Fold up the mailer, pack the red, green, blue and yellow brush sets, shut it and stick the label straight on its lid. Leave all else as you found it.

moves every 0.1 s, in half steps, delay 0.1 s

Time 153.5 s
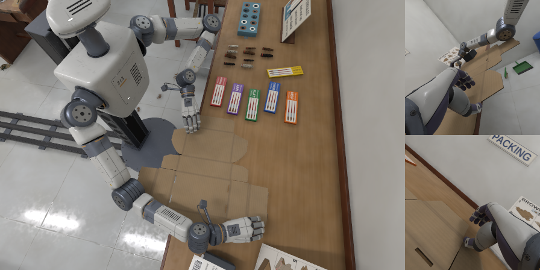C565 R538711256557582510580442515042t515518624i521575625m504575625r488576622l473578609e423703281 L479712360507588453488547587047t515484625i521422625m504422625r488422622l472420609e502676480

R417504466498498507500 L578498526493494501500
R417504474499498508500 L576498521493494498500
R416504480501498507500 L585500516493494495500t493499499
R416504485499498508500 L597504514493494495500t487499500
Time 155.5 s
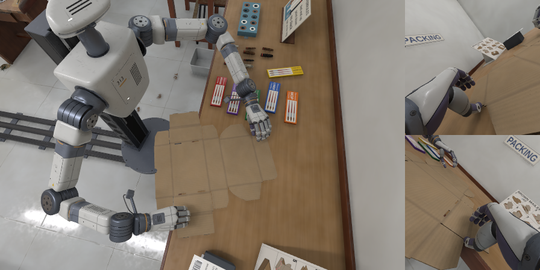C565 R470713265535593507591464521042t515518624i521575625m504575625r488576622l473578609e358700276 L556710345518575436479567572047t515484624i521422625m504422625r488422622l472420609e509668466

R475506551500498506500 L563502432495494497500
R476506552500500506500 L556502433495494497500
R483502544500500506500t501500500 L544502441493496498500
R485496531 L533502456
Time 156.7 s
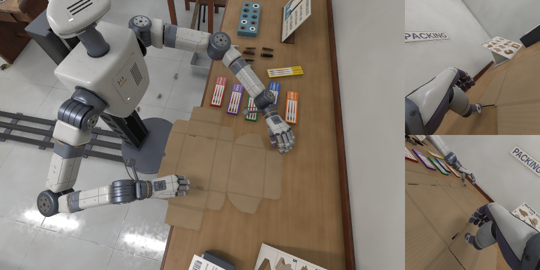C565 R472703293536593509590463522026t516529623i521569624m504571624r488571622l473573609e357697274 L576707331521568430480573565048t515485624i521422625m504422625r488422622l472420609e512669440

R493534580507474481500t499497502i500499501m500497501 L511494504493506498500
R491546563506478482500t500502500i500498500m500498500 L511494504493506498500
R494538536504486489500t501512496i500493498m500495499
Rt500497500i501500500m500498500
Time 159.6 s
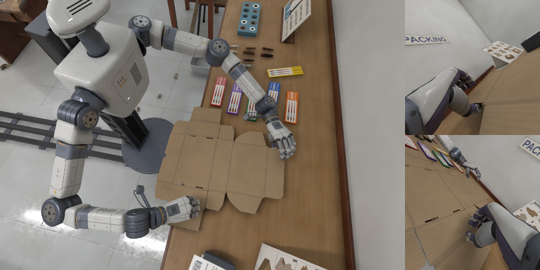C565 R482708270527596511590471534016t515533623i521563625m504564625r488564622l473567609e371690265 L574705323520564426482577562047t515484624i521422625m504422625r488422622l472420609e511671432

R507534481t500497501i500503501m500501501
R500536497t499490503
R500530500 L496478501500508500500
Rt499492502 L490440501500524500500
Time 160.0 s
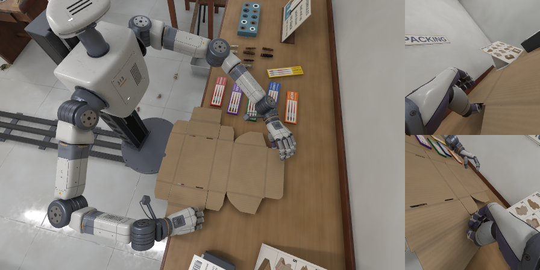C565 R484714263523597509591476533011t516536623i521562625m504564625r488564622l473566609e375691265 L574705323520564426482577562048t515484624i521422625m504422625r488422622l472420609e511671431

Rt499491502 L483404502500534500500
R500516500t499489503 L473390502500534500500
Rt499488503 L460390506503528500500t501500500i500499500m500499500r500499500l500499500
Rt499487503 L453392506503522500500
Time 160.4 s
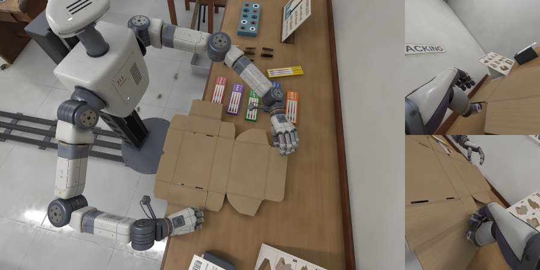C565 R484714263523597508591475533013t516536622i521564625m504564625r488564622l473566609e375692265 L570690323507564423494577564048t514485624i521422625m504422625r488422622l472420609e512660430

Rt498486503 L444394506504520502500t501502500i500498500m500498500r500498500l500498500
Rt498484503 L437400504506516500500t500502500r500498500
Rt498483503 L430408502506512500500t500504500i500496500m500496500r500496500l500496500
Rt498482503 L428424502507508499500
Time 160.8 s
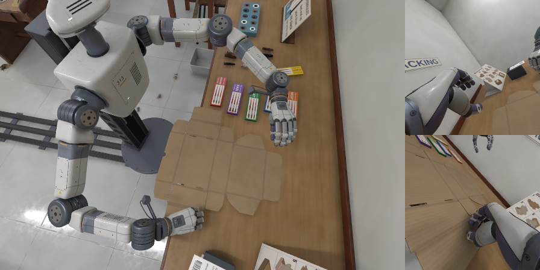C565 R484714263523597508591475533013t516536623i521564625m504564625r488564622l473566609e375692265 L559669325497566425503575566051t515486624i521420625m504420625r488420622l472418609e513645438

Rt498481504 L428438502507506499500t500505500i500495500m500495500r500495500l500495500
Rt498480504 L428446502507506499500
Rt498480504 L428448502508504501500t500506500i500495500m500495500r500495500l501497500
Rt498479503 L429450500507504502500t500504500
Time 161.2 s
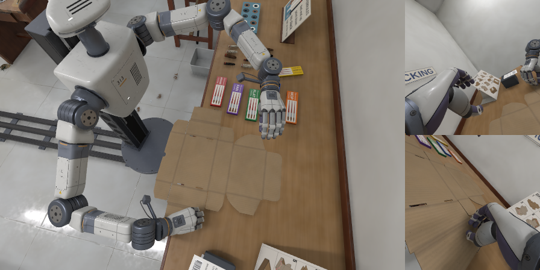C565 R484714263524597508591475533014t515535623i521564625m504564625r488564622l473566609e375692265 L545656326494569428507572569061t515491624i521415625m504415625r488415622l472412609e512632446

Rt498478503 L425454499508504501500t500505500i500495500m500495500r500495500l500496499
Rt498477503 L419468498508502501500t500504500r500496500
L414476498510502499500t500505500i500495500m500495500r500495500l500495498
Rt498476502 L411484498510500499500t500504500m500496500r500496500
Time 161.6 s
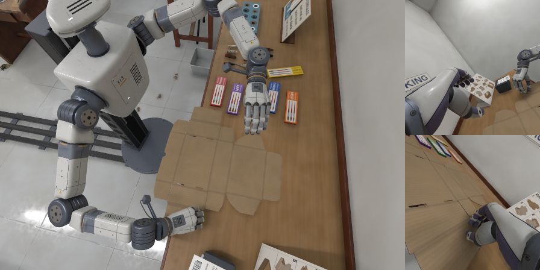C565 R484713263524597508591475533015t515534624i521564625m504564625r488564622l473566609e375692265 L530647327493573432508569572072t515496625i521410625m504410625r488409622l472408608e508621451

Rt498475502 L410488496511500498500t500504500i500496500m500496500r500496500l500496498
Rt498475502 L405496494511500498500
Rt498474502 L401510493514502498500t500499500i500501500m500501500r500501500l499499500
Rt498474502 L396528489517502498500
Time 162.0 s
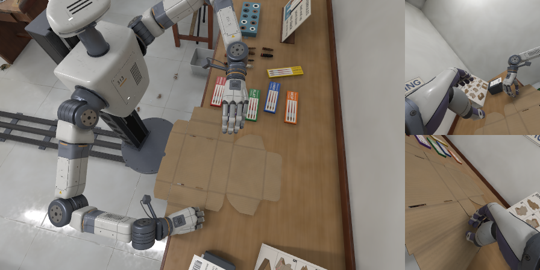C565 R485713263524597508591475533016t515533624i521564625m504564625r488564622l473566609e375692265 L513645327493577437508563577081t515501624i521405625m504405625r488405622l473406607e503611454

Rt498473502 L397546488520500499500t500497500m500501500r500504500l500501501
L406556486520500499500t500486501i500507501m500504500
L420564484517500498500t500496500i500505500m500505500r500505500l500504502
L436568484514500498500t500498500i500504500m500505500
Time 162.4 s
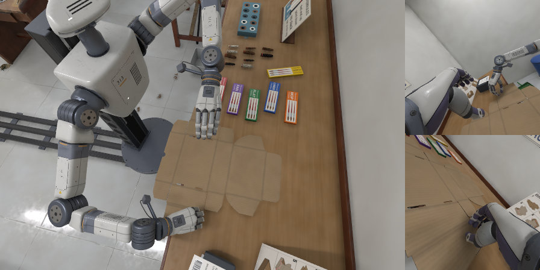C565 R485713263524597508591475533019t515530624i521564625m504564625r488564622l473566609e375692265 L493652326494584446509554584073t515496625i521409626m504407625r488408622l473408608e498602450

L447574482514500498500t500495500i500503500m500502500r500505500l500504501
Rt498476502 L453578482516500500500t500498500i500503500m500504500
L459588477517500498500i500504500m500505500r500505500l500504500
L468602472517500498500t500499500i500504500m500505500
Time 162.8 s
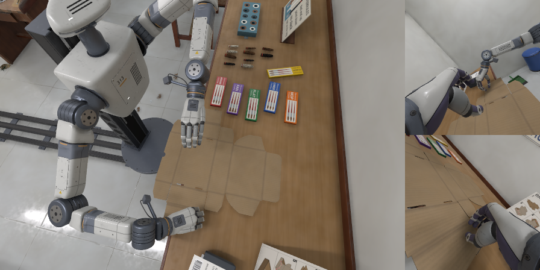C565 R485713263524597508591475533019t515530624i521564625m504564625r488564622l473566609e375692265 L482666324495589455510546589062t515490625i521414626m504413625r488414622l473412609e498602441

L482608473514502498500m500504500r500503500l500502500
L500602479510502499500i500502500r500502500
L512576487507500499500l500501500
L509542492t500495499i500503499m500502499
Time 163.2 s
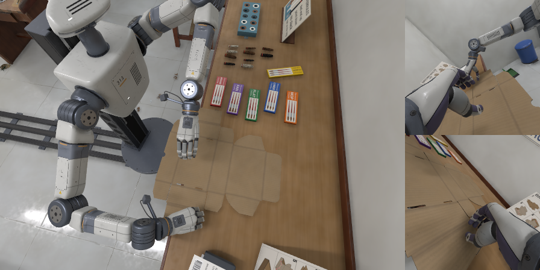C565 R485713263524597508591475533019t515530624i521564625m504564625r488564622l473566609e375692265 L478686320496593463511537592056t515489625i521418626m504418625r488417622l473415609e501609429

Rt498477501 Lt501489498i500506499m500504499
Lt500500499i500501500m500501500
Rt498478501 L500500497t500504500i500497500m500498500
Rt498478502
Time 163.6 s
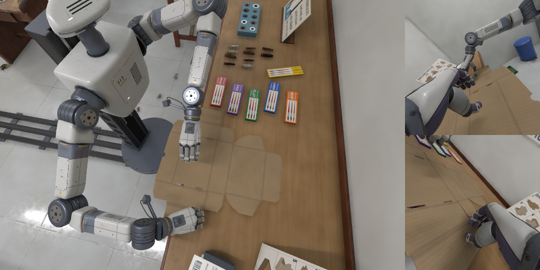C565 R485713263524597508591475533019t515530624i521564625m504564625r488564622l473566609e375692265 L479691320496594465510535593046t516482624i521422625m504421625r488418622l473416609e502612427

Li500498500m500499500
hold
Rt498479503
L502502496
L502502493
hold
L500502494500500500500
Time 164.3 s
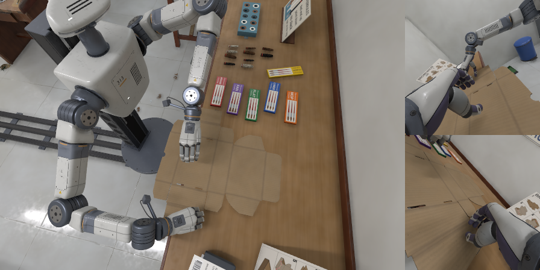C565 R484713263524597508591475533018t515531624i521564625m504564625r488564622l473566609e375692265 L479691320496593465510536593054t515488624i521419625m504419625r488418622l473416609e502612426

Rt498479502
hold
L499494498t500498500i500501500r500501500l500501500
L491460508496500501500t500499500
L484420519493500501500r500502500l500502500
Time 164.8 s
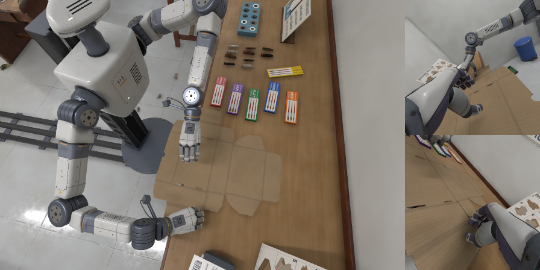C565 R484713263524597508591475533018t515531624i521564625m504564625r488564622l473566609e375691265 L479690319496593465510536593054t515487624i521419625m504419625r488418622l473416609e502612426

L494392524490500501500t500495500i500503500m500501500
Rt498480502 L511386525491500502500t500496500i500504500m500504500r500504500l500503500
L532394525490500501500t500491499i500505500m500502500
L551404525489498502500t500497500i500504500m500504500r500504500l500504500
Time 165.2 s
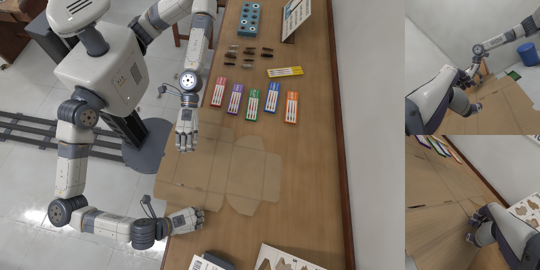C565 R484713263524597508591475533018t515531624i521564625m504564625r488564622l473566609e375692265 L478673324496591459510541591048t515484624i521422625m504420625r488421622l473419609e497602436

L569420525486496502500i500501500m500500501r500503500l500504500
L585432525483496502500t500492499i500505500m500503500r500505500l500505500
L596448526483494502500t500498500i500504500m500504500
L604460526483492502500t500498500i500505500m500505500r500504500l500504500
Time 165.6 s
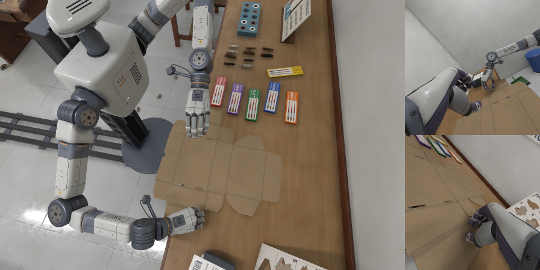C565 R484713263524597508591475533018t515531624i521564625m504564625r488564622l473566609e375692265 L489655329496587450508550586040t515479624i521426625m504423625r488426622l473424609e495598450

L609476525486492502500m500505500
L613486527487490500500t500498500m500501500r500504500l500504500
L609498535490486501500t501486497i500507498m500503499e521548543
L603504549493484501500t500497500i500504500m500505500r500504500l500504500e513542549
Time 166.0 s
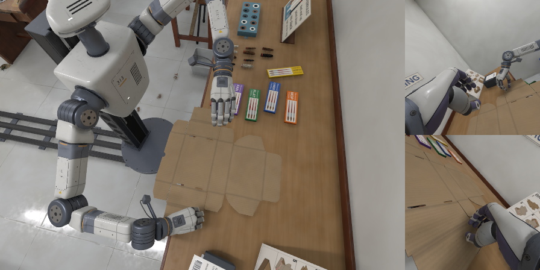C565 R484713263524597508591475533018t515531624i521564625m504564625r488564622l473566609e375692265 L510649334498581442503559581032t515476624i521430625m504429625r488430622l472428609e499605459

L590514565494480500500t499499501e503536561
L575524581496478498500t499502502i500501501m500504501r500503500l500503500
L544544588494476500500t500501500i501500500m499500500l500502500
L523560594493476498500t501489497i500506499m500503499r500503500l500503500
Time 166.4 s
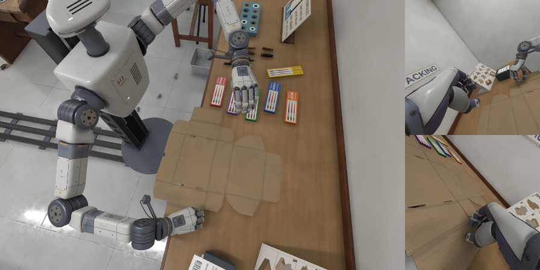C565 R484713263524597508591475533018t515531624i521564625m504564625r488564622l473566609e375691265 L528651347506578438493562578023t515472624i521435625m504433625r488434622l472432609e500613471

L507572594492476499500t500496499i500501499m500502499
L505574591493476498500t501489497i499505499m500504499r500503500l500503500
L503586577497474500500t499502502i500501501m500504501
L500598555503474503500t499502502r500502500l500502500
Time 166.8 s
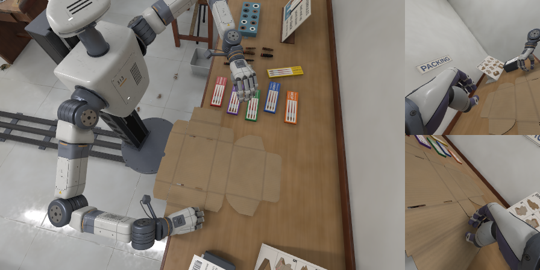C565 R484713263524597508591475533018t515531624i521564625m504564625r488564622l473566609e375692265 L531663365517575436481567572013t516464622i521438624m504436625r488437622l472435609e496629490

L497610524512474508500t499504501i500498500m500499500
L497616497519476510500t501492498i500505499m500503499r500502500l500502500e520532480
L495618476525476510500t500498500i500502500m500502500
L497618469526476512500t501493498i500504499m500504499
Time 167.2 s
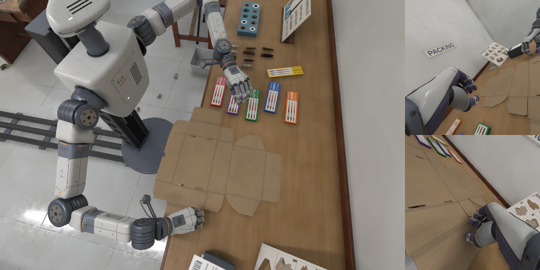C565 R484713263524597508591475533018t515531624i521564625m504564625r488564622l473566609e375692265 L531683373524579443467562571011t515464623i521439625m504438625r488439622l472438609e495642496

L495618467527478513500t500502501i500499500m500500501
Rt498480501 L497608469523480512500t500494498i500503499m500502499e544516425
L497572479517486507500t500502501i500499501m500499500e530510445
L498532489t500495498i500503499m500502499
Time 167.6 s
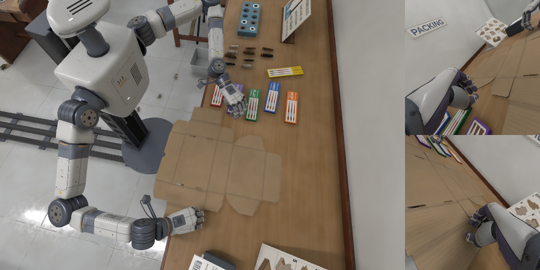C565 R484713263524597508591475533018t515531624i521564625m504564625r488564622l473566609e375692265 L530705368524589461452546574004t516461623i521442624m504441625r488441622l472439609e504646483

Rt498481502 L500506497t499506502i500497501m500499501
Rt498481503 Lt500500501i500499500m500501500
Lt500496499i500502500m500501500
R495510504t500494502i500499500r500502500l500501500 L511496491497502500500t501494498i500503499
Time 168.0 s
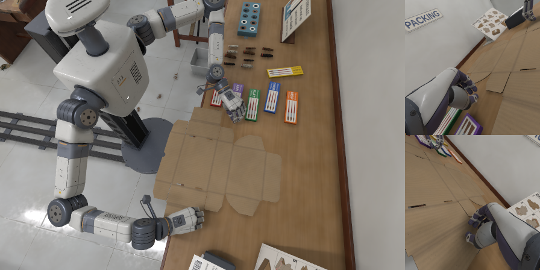C565 R484713263524597508591475533018t515531623i521564625m504564625r488564622l473566609e375691265 L530710367525590465449543574006t515462624i521442625m504442625r488441622l472439609e506646480

R490492513502500499500t500501500i500497499m500499499 L525490483495504497500t500501500i500499500m500499500r500499500l500499500
R488476526502498496500t501500500 L539484475490506495500t500511502i500493501m500494501r500496500l500496500
R486466539502498493500t501500500i500501500m500501500l500501500 L543480473489506494500t499513502i500492501r500495500l500495500
R484468548503498492500t500497501i500504501m500502501r500501500 L543480473489506494500t500512501i500492501m500493500r500494500l500493500
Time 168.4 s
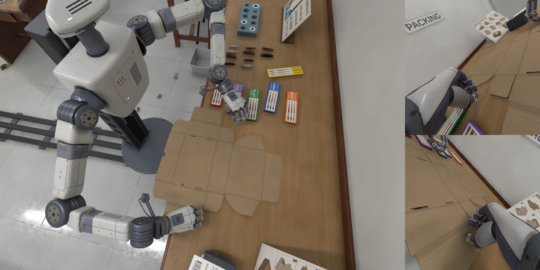C565 R483712265524597509591475533016t515531623i521561624m504563624r488566622l473567609e373690265 L534708364525589461451546574005t515461623i521441625m504441625r488439622l472437609e506647479

R480482560505498490500i500504501m500503501l500501500 L544480475489506494500
R478492566505498488500t500497501i500503501l500501500 L545482472489506494500t500506500i500495500m500494500r500495500l500495500
R476496571505496488500 L546482474489506494500
R475496572505496488500i500501500 L548484469488508492500t500506500i500495500m500495500r500495500l500495500
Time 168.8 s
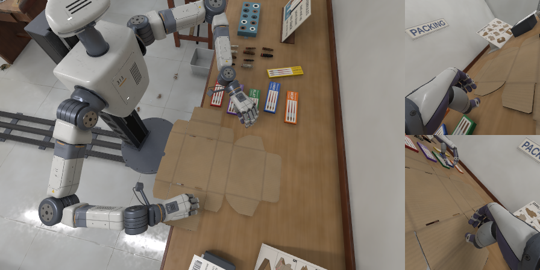C565 R480707276530595511589468533022t515528624i521566625m504566625r488567622l473568609e366690267 L543704359527584454456553572025t515473624i521433625m504433625r488433622l472430609e507650477

R476496571505496488500e467530526 L552486466488510492500
R476496571505498488500t500499500m500501500r500501500l500501500 L557492456485512492500t500506500i500495500m500495500r500495500l500495500
R475496569506498489500 L568498444483514493500
R477500568506496489500 L576506432482518492500t500505500i500495500m500495500r500495500l500496500
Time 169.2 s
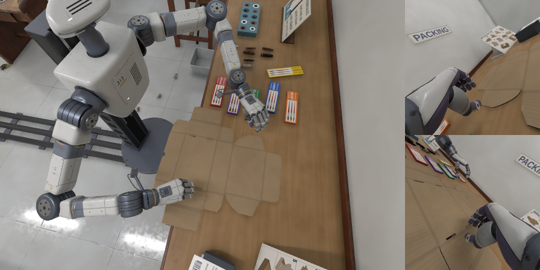C565 R475706290538592515585460534024t515527625i521566625m504567625r488567622l473569609e360695272 L553701352528579445464561570037t515479624i521428625m504428625r488427622l472425609e509657472

R480510562505496490500 L584512425482520492500i500497500m500497500
R483516551503498492500i500501500 L579520426482520492500i500497500m500497500r500497500l500497500
R487520540502498493500 L570524437482518494500i500499500m500499500
R489520533502498493500 L561528445485518495500
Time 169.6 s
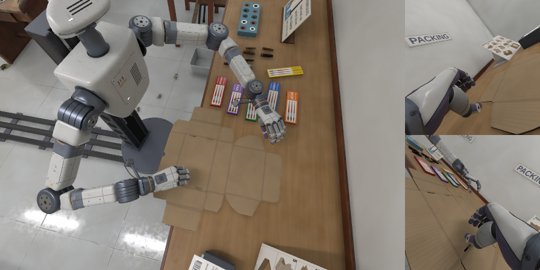C565 R472707302543588518581453534025t515527624i521567625m504567625r488568622l473569609e354700278 L568702338524571434476571567046t515483624i521423625m504423625r488422622l472421609e510673455

R491520526 L544522459488514495500
R493520514 L523512478
R498518504502500499500
R500518500
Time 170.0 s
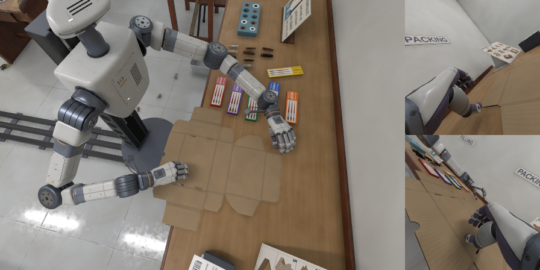C565 R470711307546587519580450535026t515527624i521567625m504567625r488568622l473569609e351703282 L576706329518565426485576563047t515484624i521423625m504422625r488422622l472420609e508680436

R500516500
Rt501498500 L502502499
hold
Rt501496501
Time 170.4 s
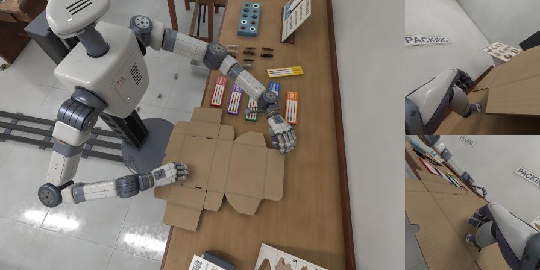C565 R470713307546586520579450534024t515529624i521567625m504567625r488568622l473569609e350704283 L576706329519564426484576563047t515484624i521423625m504422625r488422622l472420609e508680436

R501504502
hold
Rt501495501
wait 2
Rt501495501 L501500502
Rt501494501 L500500503
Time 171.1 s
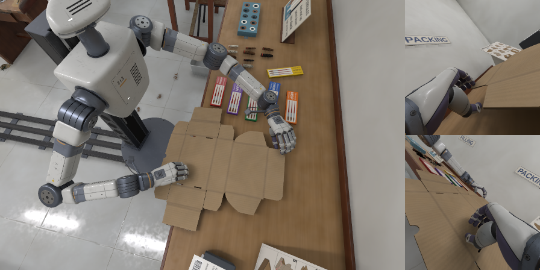C565 R470713307546586520579450534024t515528624i521567625m504567625r488568622l473569609e350704283 L576706329519564426484576563047t515484624i521423625m504422625r488422622l472420609e508680436

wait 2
Rt501494501
Rt502493501
L500500497
L497500481
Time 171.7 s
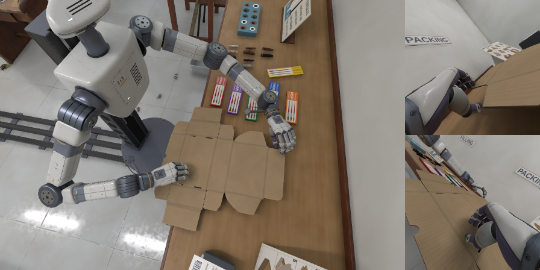C565 R470713307546586520579450534025t515527624i521567625m504567625r488568622l473569609e350704283 L576706330519564426484576563047t515484624i521422625m504422625r488422622l472420609e508680437

L494498463
Rt501493502 L491498450
R500502500 L489498451
R500482497 L493498467
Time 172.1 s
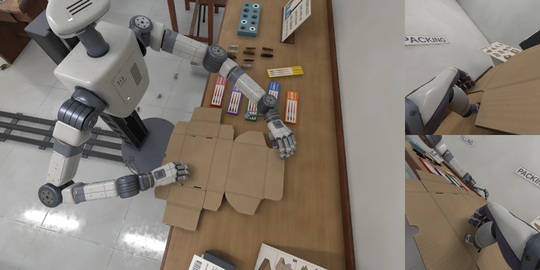C565 R470713307546586520579450534025t515527624i521567625m504567625r488568622l473569609e351704283 L575706323519564426484576563047t515484624i521422625m504422625r488422622l472420609e508680431

R504462489500500503500t501498500i500499500m500499500r500499500
R515462456497502508500
R526478420493504514500t499506499r500499500l500499500 L500500500
R532494393493506517500t499509498i500498499
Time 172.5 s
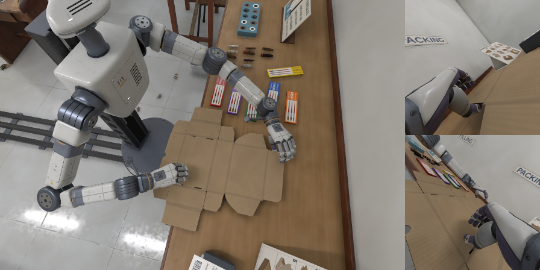C565 R471708302543588518581453534027t516525625i521567625m504566625r488567622l473569609e353701279 L574705320519564426484576563047t515484624i521422625m504422625r488422622l472420609e507680428

R534500383493506519500t499504500i500498500m500498500r500499500l500498500
R533500385493508519500t500504499i500498500
R534502386493508519500t500499501m500498500r500498500l500498500
R532504388493506519500t500504499i500499500
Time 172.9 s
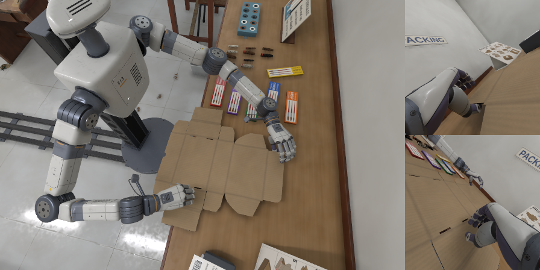C565 R477708280533594512588465533019t515531624i521564625m504565625r488566622l473568609e361692269 L574705320519564426484576563047t515484624i521422625m504422625r488422622l472420609e507680428

R531508394492506518500t500499500i500501500
R521520429495504512500i500499500
R511532467
R502538490i500499500
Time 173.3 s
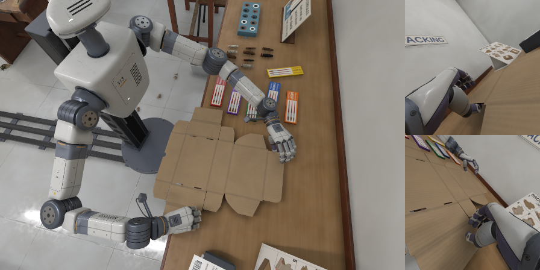C565 R482710263523597508592476531018t515530624i521564625m504564625r488564622l473566609e371688264 L574706320519565426484576563047t515484624i521422625m504422625r488422622l472420609e507680428

R500534497
R500524500
R501520502498500501500
Rt499497502
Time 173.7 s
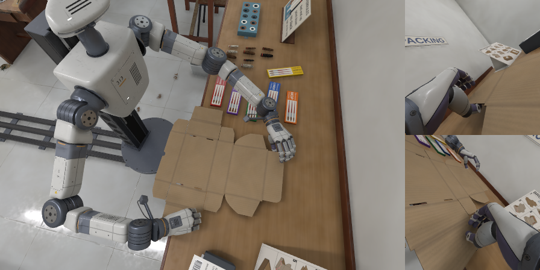C565 R482714262523597508592475531016t516533623i521563625m504564625r488564622l473566609e372690265 L574705320519564426485577562047t515484624i521422625m504422625r488422622l472420609e507680428

Rt498496502
Rt498495502 Lt500500501
Rt497494502
hold
Rt497494502 L505504496
Rt497493501
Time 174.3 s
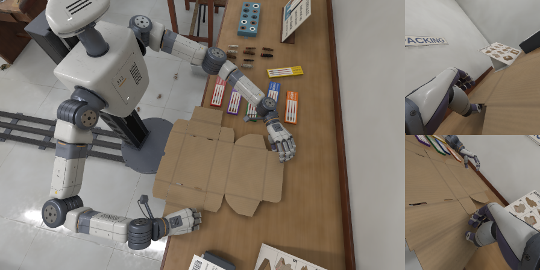C565 R482713262523597507592476531016t516532624i521563625m504564625r488564622l473566609e372689264 L574705320519564426484577562048t515485625i521422625m504422625r488422622l472420609e507680428

hold
Rt497492501 Lt501498499
hold
Rt496491502
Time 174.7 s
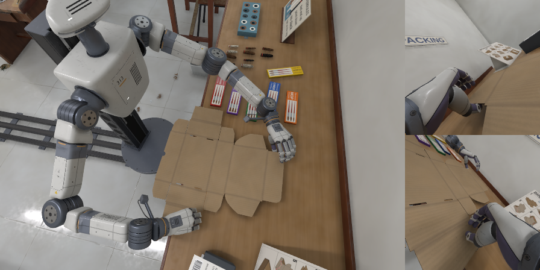C565 R482713262523597507592476531017t516532624i521563625m504564625r488564622l473566609e372689264 L574705320519564426484577562047t515484625i521422625m504422625r488422622l472420609e507680427

L501490492494506500500
L496468483486516499500
Rt496491502 L489440481480526499500t500501500i500499500m500499500r500499500
Rt496490501 L480416483482532497500
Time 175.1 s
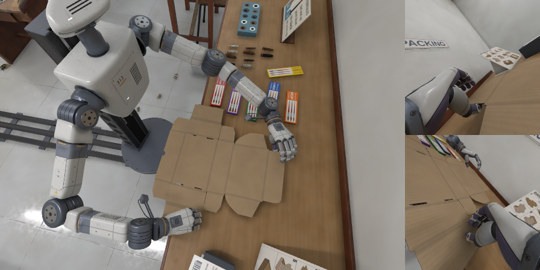C565 R482713262523597507592476531017t515531624i521563625m504564625r488564622l473566609e372689264 L573701319515560421489580559047t515484624i521422625m504422625r488422622l472420609e507679424

L472402492487532498500l500499500
L465394499496528498500t501500500i500499500m500499500r500499500
L457396505503522500500t501502500i500498500m500498500r500498500l500497500
Rt496489502 L448402508508518501500t501503500i500498500
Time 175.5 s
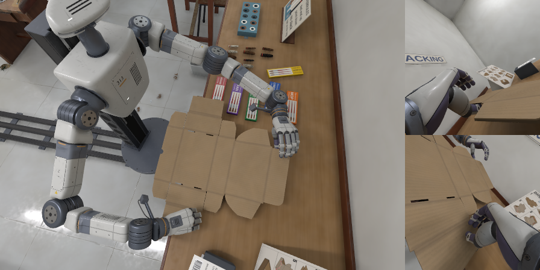C565 R482713262523597507592476531017t515531624i521563625m504564625r488564622l473566609e372689264 L567682317499554416501584554050t515486624i521421625m504421625r488421622l472419609e508671420

L443406507510518502500t501505500i500496500m500496500r500496500l501496500
Rt496489502 L437408507511516501500m500497500
L436418505513514500500t501505500i500495500m500495500r500495500l501498500
L433434505513510500500m500497500l500497500
